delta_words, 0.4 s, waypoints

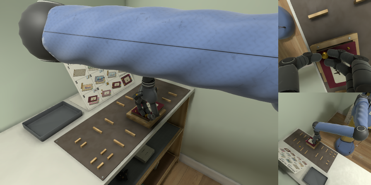R 41 590 718, 0 100 0, -54 0 84, 10, tips 0 -20 158, 15 16 160, -15 9 160. Base. Camera 633, 0 53 85, 100 0 0

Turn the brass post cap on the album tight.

R near 1 cw 21 close 10t500506498i500494498m500497498 B500500500
